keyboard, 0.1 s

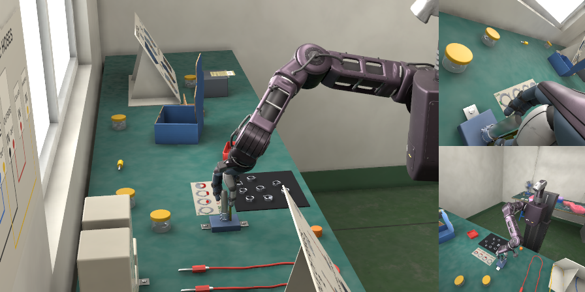R 1 746 1542, 0 100 -1, -53 1 85, 30, tips 12 18 104, 20 61 106, 5 61 105, -8 33 55, -18 33 49. Base. Camera 819, -1 37 93, 100 2 0

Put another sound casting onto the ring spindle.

> d9 r12 w9 q2 x1
